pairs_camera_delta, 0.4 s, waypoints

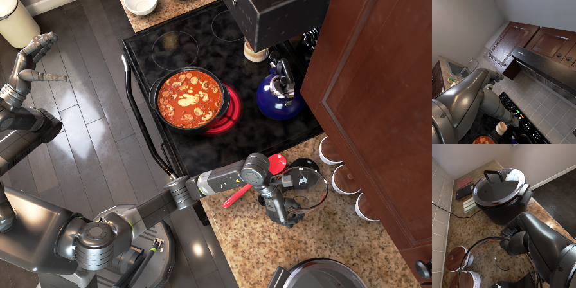R 257 210 1128, 79 19 58, -17 98 -9, 0, tips 10 40 123, 20 50 123, 4 56 124, -12 58 121, -28 54 109. L -422 -229 983, 96 -27 8, 27 96 -2, 96, tips 15 12 123, 21 -106 124, 4 -106 125, -13 -107 122, -28 -104 102. Camera 1344, -4 -36 -93

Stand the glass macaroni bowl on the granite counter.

R: position x=+33 y=+67 z=+37 rotation rx=+12.1 ry=+6.1 rz=+12.8 grip=+1 thumb thumb_x=+9 thumb_y=+30 thumb_z=-15 index index_x=+0 index_y=-11 index_z=-5 middle middle_x=+0 middle_y=-4 middle_z=-2 ring ring_x=+1 ring_y=-9 ring_z=-3 little little_x=+0 little_y=+0 little_z=+0 | L: position x=-1 y=+0 z=+0 rotation rx=+0.0 ry=+0.1 rz=+0.0
